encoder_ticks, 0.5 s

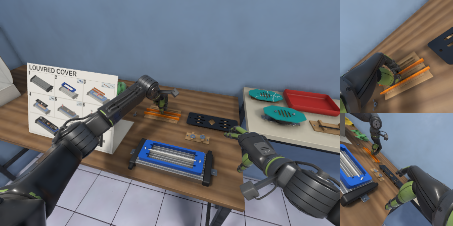R joints 50 53 -64 135 16 -57 58, 460 -87 107, 44 22 -87, 77 41 49, 96, tips 15 -10 124, 24 103 125, 6 104 125, -10 40 66, -21 39 60. L joints 63 27 -51 62 42 -66 26, 681 230 27, -1 -2 -100, -100 0 1, 3, tips 15 -39 124, 24 -56 126, 6 -56 125, -10 -40 64, -22 -39 58. Torso joints 328. Base. Camera 105 24 526, 73 22 -64, 28 -96 0
2618,2646,1318,3579,2225,1397,2709,96,15,-10,124,24,103,125,6,104,125,-10,40,66,-21,39,60,2765,2356,1471,2753,2529,1300,2340,3,15,-39,124,24,-56,126,6,-56,125,-10,-40,64,-22,-39,58,328,0,0,2048

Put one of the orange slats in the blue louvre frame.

2618,2646,1319,3580,2225,1396,2710,96,15,-10,124,24,103,125,6,104,125,-10,40,65,-21,39,60,2774,2360,1475,2765,2533,1282,2341,0,16,-41,123,23,-51,124,6,-55,125,-10,-40,61,-21,-39,56,328,0,0,2048
